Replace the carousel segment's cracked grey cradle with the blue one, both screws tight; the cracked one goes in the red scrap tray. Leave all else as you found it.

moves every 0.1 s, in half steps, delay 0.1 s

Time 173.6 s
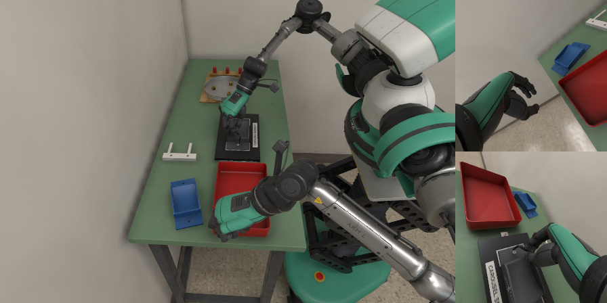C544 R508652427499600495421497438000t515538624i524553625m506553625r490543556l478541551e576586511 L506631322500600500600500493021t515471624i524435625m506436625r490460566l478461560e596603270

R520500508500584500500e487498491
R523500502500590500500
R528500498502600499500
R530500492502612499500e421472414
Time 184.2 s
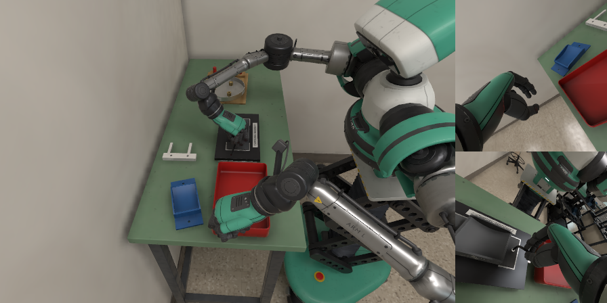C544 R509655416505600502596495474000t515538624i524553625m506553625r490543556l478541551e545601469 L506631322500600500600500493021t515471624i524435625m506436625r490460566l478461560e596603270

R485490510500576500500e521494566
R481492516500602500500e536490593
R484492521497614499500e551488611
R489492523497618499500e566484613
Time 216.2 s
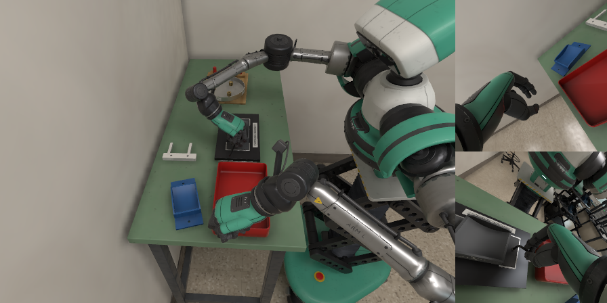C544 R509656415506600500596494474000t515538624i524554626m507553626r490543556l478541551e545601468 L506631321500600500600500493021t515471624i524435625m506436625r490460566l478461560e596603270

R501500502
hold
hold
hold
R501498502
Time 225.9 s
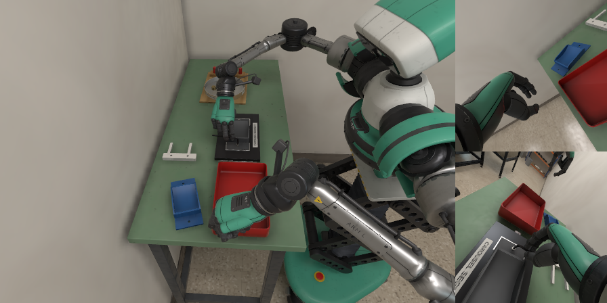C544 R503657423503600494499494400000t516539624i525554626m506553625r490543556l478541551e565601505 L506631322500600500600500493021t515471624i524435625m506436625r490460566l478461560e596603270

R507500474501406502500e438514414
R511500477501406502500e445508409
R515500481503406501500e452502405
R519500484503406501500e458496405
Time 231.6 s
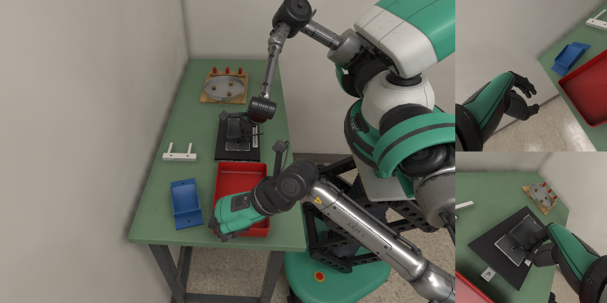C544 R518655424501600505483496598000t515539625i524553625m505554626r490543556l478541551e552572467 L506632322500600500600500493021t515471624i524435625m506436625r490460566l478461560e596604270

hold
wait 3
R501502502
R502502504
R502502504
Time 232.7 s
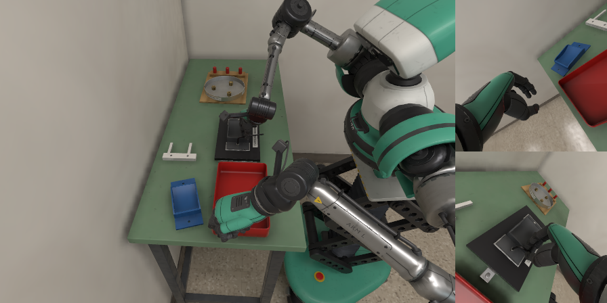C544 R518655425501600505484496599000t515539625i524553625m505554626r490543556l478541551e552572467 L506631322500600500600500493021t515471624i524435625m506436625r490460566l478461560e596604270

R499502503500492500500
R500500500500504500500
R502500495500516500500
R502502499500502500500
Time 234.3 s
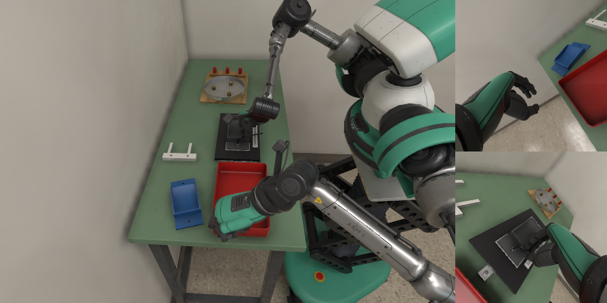C544 R518656425501600506472495596000t514539624i523554625m506554626r490543556l478541551e553573469 L506631322500600500600500493021t515471624i524435625m506435625r490460566l478461560e596604270

R498500505498480501500e510486511
R495500509499458503500
R492500515499436503500
R489500519499418503500
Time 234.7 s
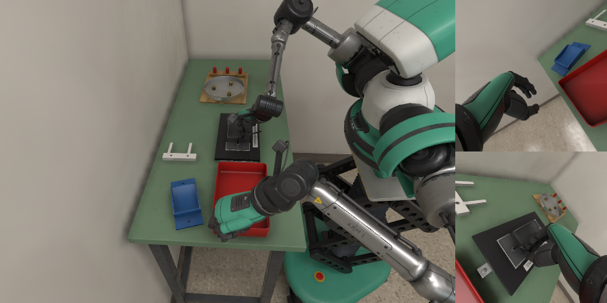C544 R517656426499600505458495591000t514539624i523554625m506554626r490543556l478541551e554570471 L506631322500600500600500493021t515471624i524435625m506436625r490460566l478461560e596603270

R484500517499408503500e545488583
R480500514499408503500e551494587
R480498510498408501500e552528602
R478498506498408501500e552560612
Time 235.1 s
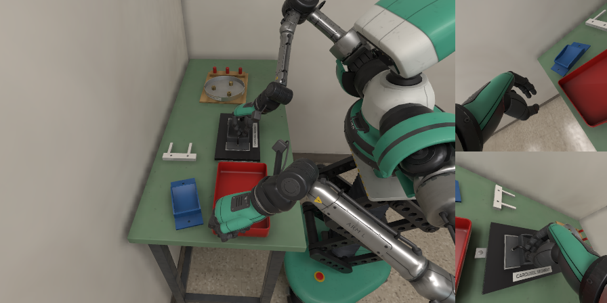C544 R514656430496600503412495547000t514539624i523554625m506554626r490543556l478541551e563569488 L506631322500600500600500493021t515471624i524435625m506436625r490460566l478461560e596603270

R478500504496408502500e554574603
R479500502496408502500e550562576
R479500499498416501500e535540545
R481500494498424501500e520518524
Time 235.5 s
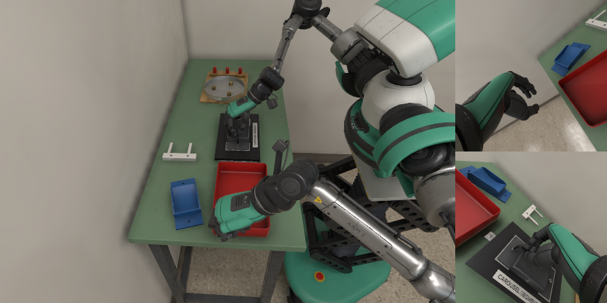C544 R509656430497600498402496480000t515539624i523554625m506554626r490543556l478541551e574581508 L506631322500600500600500493021t515471624i524435625m506436625r490460566l478461560e596603270

R484498490497430499500
R486498489497434499500
R486498489498434501500e482548504
R487498486498428501500e473574500
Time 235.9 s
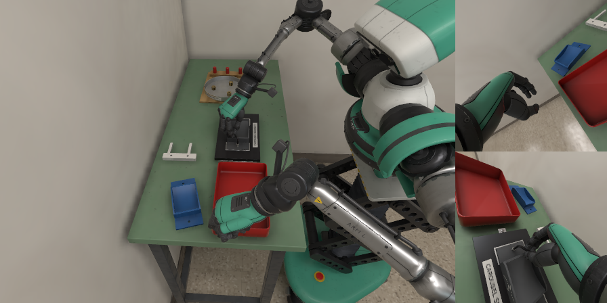C544 R506656428499600496426497433000t515539624i523554625m506554626r490543556l478541551e575584510 L506631322500600500600500493021t515471624i524435625m506436625r490460566l478461560e596603270

R489500486498422501500e466576490
R491498482498414501500
R496498478498410501500
R499498476500406500500
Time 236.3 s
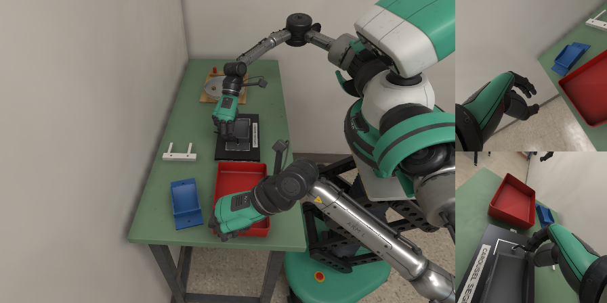C544 R504656425502600495474496403000t515539624i523554625m506554626r490543556l478541551e568599507 L506631322500600500600500493021t515471624i524435625m506436625r490460566l478461560e596603270

R503498474500406500500e437518424
R507500474500406500500e438508414
R511500477501406502500e445504409
R515500481501406502500e454502409
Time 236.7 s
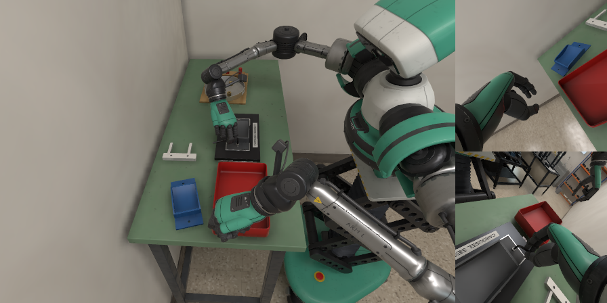C544 R504656420505600496542495409000t515539624i523554625m506553625r490543556l478541551e554604492 L505631322500600500600500493021t515471624i524435625m506436625r490460566l478461560e596603270

R521500483503406501500e463494409
R521500488503416501500e470490419
R516500492503434501500e482490440
R510500497503456501500
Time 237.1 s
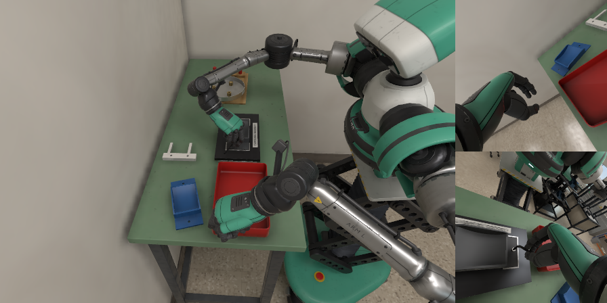C544 R508656416506600499589494455000t515539624i523554625m506554626r490543556l478541551e546603474 L506631321500600500600500493021t515471624i524435625m506436625r490460566l478461560e596603270

R504500500503480501500
hold
hold
hold
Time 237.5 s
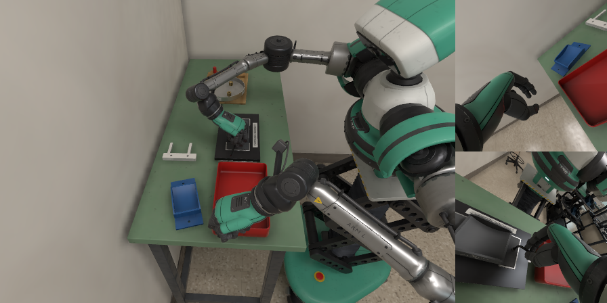C544 R509656416506600501596495474000t515539624i523554625m506554626r490543556l478541551e545602469 L506631322500600500600500493021t515471624i524435625m506436625r490460566l478461560e596603270

R500498500
R500496500
R500492500
R500488500
R500488500500502500500
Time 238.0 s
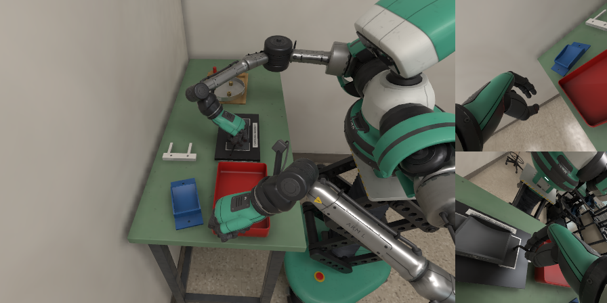C544 R509655416506600501596495473000t515539624i523554625m506554626r490543556l478541551e545602469 L506631322500600500600500493021t515471624i524435625m506436625r490460566l478461560e596603270

R496488502500520500500
R491490504500546500500
R486492511500578500500e520496568
R483492515500602500500e535492594
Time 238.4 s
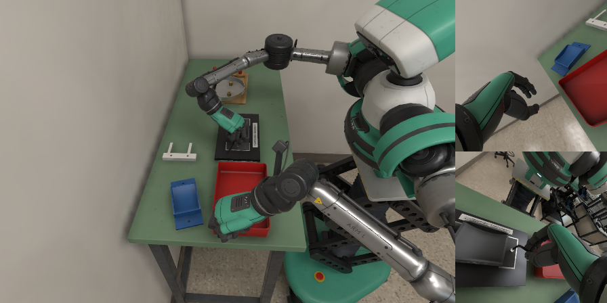C544 R508653416505600501591495458000t515539624i523554625m506554626r490543556l478541551e546602473 L506631321500600500600500493021t515471624i524435625m506436625r490460566l478461560e596603270

R485492520500614500500e551492611
R490492525497616499500e567488614
R495492527498618501500e576482607
R501494526498616501500e579470590
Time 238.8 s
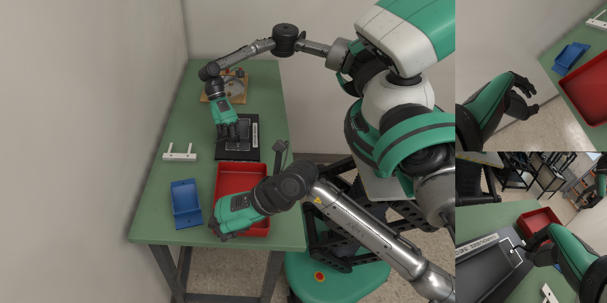C544 R504652420504600498533496406000t515539624i523554625m506554626r490543556l478541551e556599494 L505631322500600500600500493021t515471624i524435625m506436625r490460566l478461560e596603270

R508496521498602501500e573464569
R512496516496588502500e559456545
R513498514498580501500e551448527
R515500513498574501500
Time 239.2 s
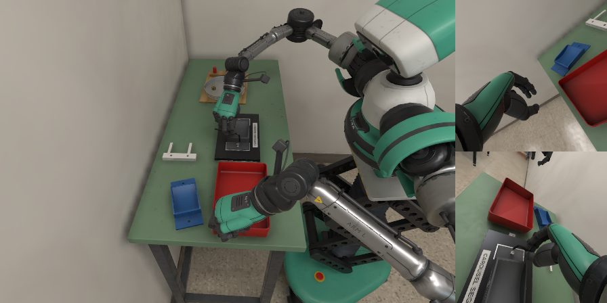C544 R505651424501600495458496409000t515539624i523554625m506554626r490543556l478541551e571592509 L506631322500600500600500493021t515471624i524435625m506436625r490460566l478461560e596603270

R516500510500572500500e526476512
R518500509499572498500e512508510
R518500509499576498500e498514501
R519498506500582500500e485492487
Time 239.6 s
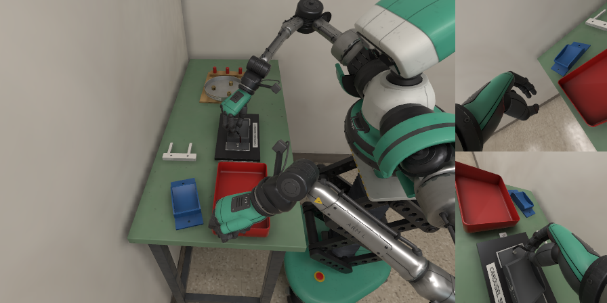C544 R509652427498600495417496444000t515539624i523554625m506554626r490543556l478541551e577587512 L506632322500600500600500493021t515471624i524435625m506436625r490460566l478461560e596603270

R523502502502590499500
R528498498502602499500
R532500493502612499500e422472418
R531500487502616499500e415474392
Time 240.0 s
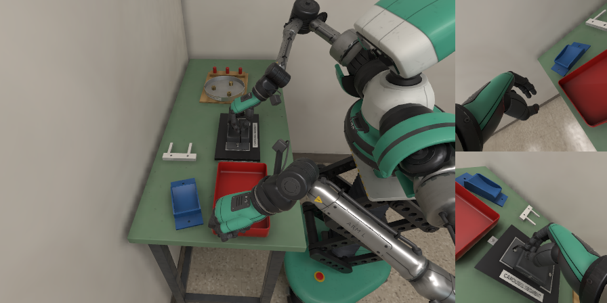C544 R514651428496600497400496508000t515539624i523554625m506554626r490543556l478541551e570585506 L506631322500600500600500493021t515471624i524435625m506436625r490460566l478461560e596603270

R528500480503618496500e418480377
R527502474502618495500e438464368
R524502471503610496500t501516494i499493498m500491496e466440365
R517498476503584496500e489442390
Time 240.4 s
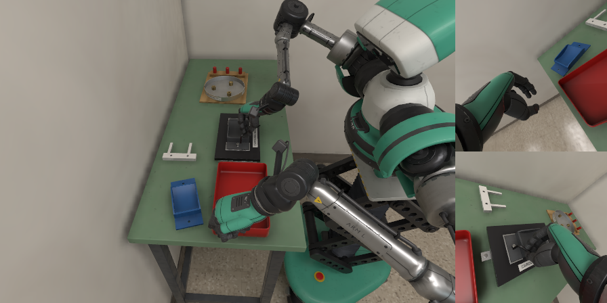C544 R519652424495600501441496581000t515539624i523554625m506554626r490543556l478541551e555579482 L506632322500600500600500493021t515471624i524435625m506436625r490460566l478461560e596603270

R512498483503556496500e500460427
R505498493501528497500e500482460
R501498497e500494487
Re501498497
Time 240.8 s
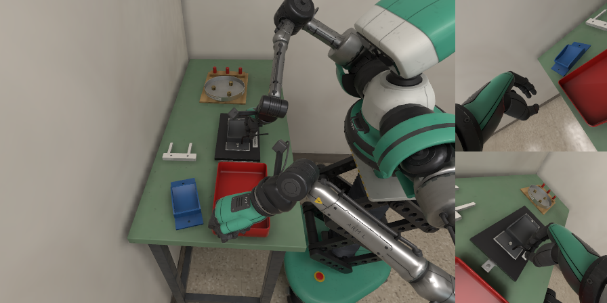C544 R521651421496600504482495598000t515539624i524554626m507554626r490543556l478541551e553570466 L506631321500600500600500493021t515471624i524435625m506436625r490460566l478461560e596603270

hold
hold
hold
hold
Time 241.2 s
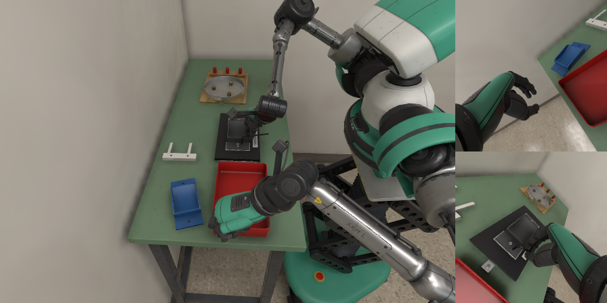C544 R521651421497600504482495598000t515539624i524554626m507554626r490543556l478541551e554569465 L506631322500600500600500493021t515471624i524435625m506436625r490460566l478461560e596603270

R488510512504500494500
R476518520506498490500
R479516517505498493500
R489510510
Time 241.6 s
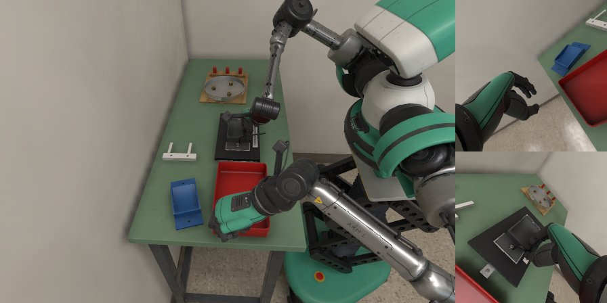C544 R519654423501600507481493598000t515539624i524554626m507554626r490543556l478541551e553571465 L506631322500600500600500493021t515471624i524435625m506436625r490460566l478461560e596603270

R495504504502500499500
hold
hold
Rt502516494m498490494
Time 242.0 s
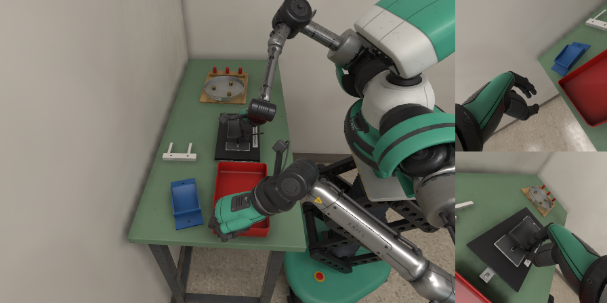C544 R518655424502600508481492598000t515539624i524554626m507554626r490543556l478541551e552572465 L506631322500600500600500493021t515471624i524435625m506436625r490460566l478461560e596603270

hold
hold
hold
R503500501
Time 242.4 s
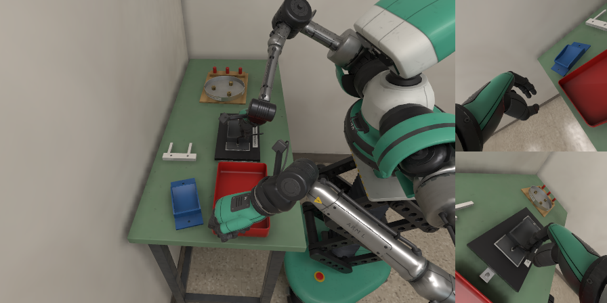C544 R518655424502600508481492598000t515539624i524554626m506553625r490543556l478541551e552572465 L506631322500600500600500493021t515471624i524435625m506436625r490460566l478461560e596603270

R503502501m500491496
R501502502
R501502502
R502502499500506500500
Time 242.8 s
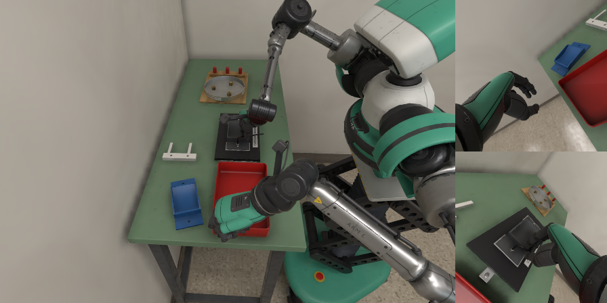C544 R518655424502600508481492598000t515539624i524554626m507554626r490543556l478541551e552572465 L506631322500600500600500493021t515471624i524435625m506436625r490460566l478461560e596603270

R503502496500508500500
R502502499500500500500
R499500503500492500500
R500500500500504500500
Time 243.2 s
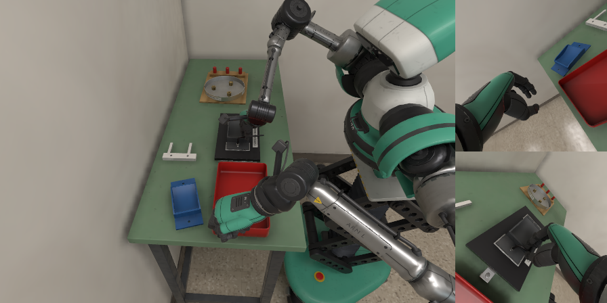C544 R518656424502600508483492598000t515539624i524554626m507554626r490543556l478541551e552573465 L506631322500600500600500493021t515471624i524435625m506436625r490460566l478461560e596603270

R503500496500516500500
R502502499500502500500
R500502504500482500500
R499502503500494500500
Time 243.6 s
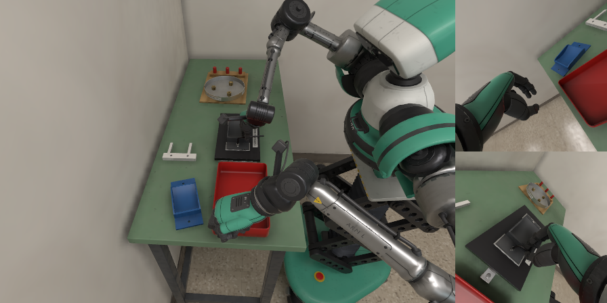C544 R518656424502600508484492598000t515539624i524554626m507554626r490543556l478541551e551573464 L505631321500600500600500493021t515471624i524435625m506436625r490460566l478461560e596603270

R499502498500514500500
R499502498500508500500
R498500501500488500500
R498500505500476500500e508486507
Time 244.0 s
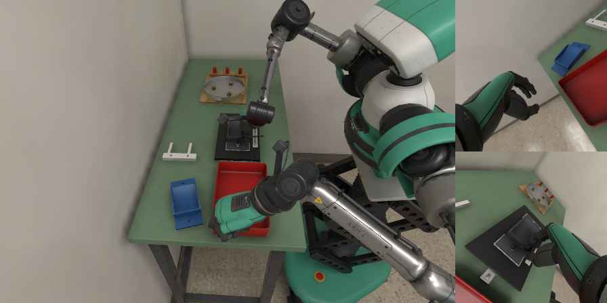C544 R518656424502600508483492598000t515539624i524554626m507554626r490543556l478541551e551573465 L506631321500600500600500493021t515471624i524435625m506436625r490460566l478461560e596603270

R497500508500474500500
R498500505500484500500
Rm498490494
hold
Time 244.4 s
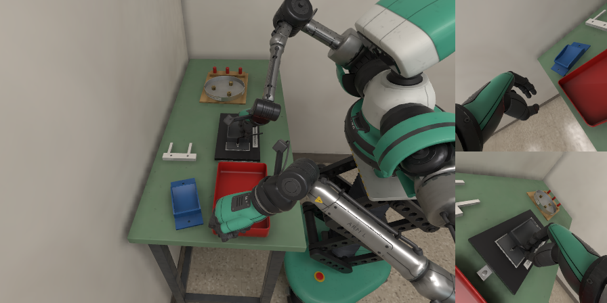C544 R518656425501600508471492595000t515539624i524554626m507553626r490543556l478541551e553571467 L506631322500600500600500493021t515471624i524435625m506436625r490460566l478461560e596603270

hold
hold
R501502497500516500500
R501502493500530500500
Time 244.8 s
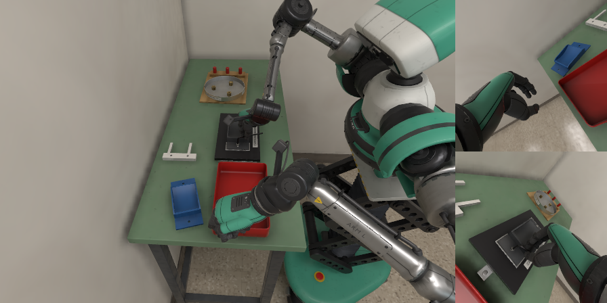C544 R518656425501600508472492596000t515539624i524554626m506553626r490543556l478541551e553571467 L506631322500600500600500493021t515471624i524435625m506436625r490460566l478461560e596603270

R502502490499532498500
R500500491499526498500
R499500498500506500500
R499500507500484500500
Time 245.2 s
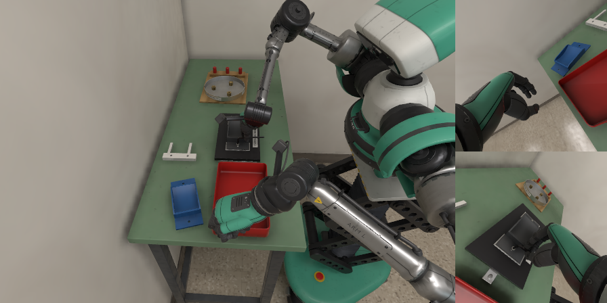C544 R518656423503600508492493599000t515539624i524554626m506553625r490543556l478541551e551574463 L506631322500600500600500493021t515471624i524435625m506436625r490460566l478461560e596603270

R498500510500470500500
R497500508500466500500
R498500505500478500500
hold
